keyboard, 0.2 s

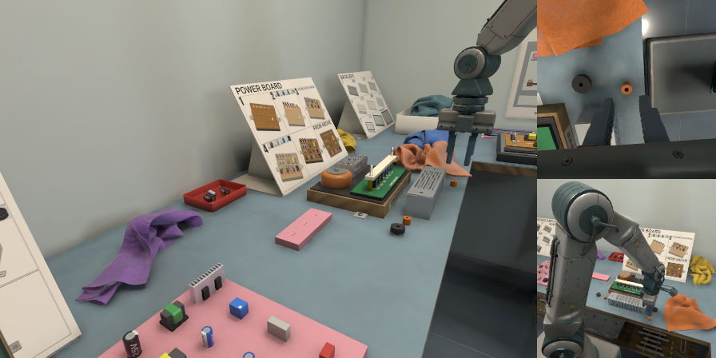R 463 235 725, 0 100 0, 82 1 -58, 27. Base. Camera 1105, -1 35 94, 100 4 0

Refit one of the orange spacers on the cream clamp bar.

> f18
